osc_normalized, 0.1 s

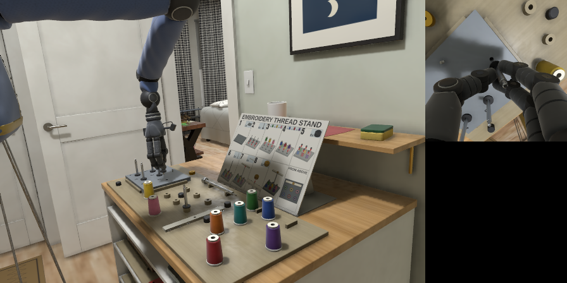R 617 29 98, 1 -13 -99, -60 -79 10, 0, tips 0 -10 176, 15 12 178, -15 5 175. Camera 344 -1099 422, 40 89 -21, 90 -42 -8

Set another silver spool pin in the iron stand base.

[0.000, 0.012, -0.025, 0.002, -0.005, -0.001, 1.00, 0.000, 0.000, 0.000, 0.000, 0.000, 0.000, 0.000, 0.000, 0.000]
